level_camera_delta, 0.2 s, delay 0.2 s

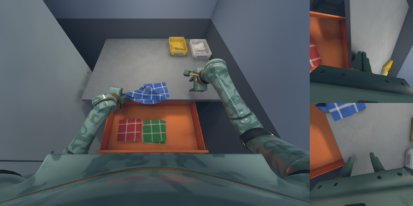R 216 476 395, -9 91 41, 0 -42 91, 50. L -194 501 341, 0 71 70, 17 -69 70, 2. Base. Head 0 60. Camera 1358, 0 87 50, 100 0 0

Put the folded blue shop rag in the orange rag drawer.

R484502483505500501497 L501501500500500500503 B500500500 E499500
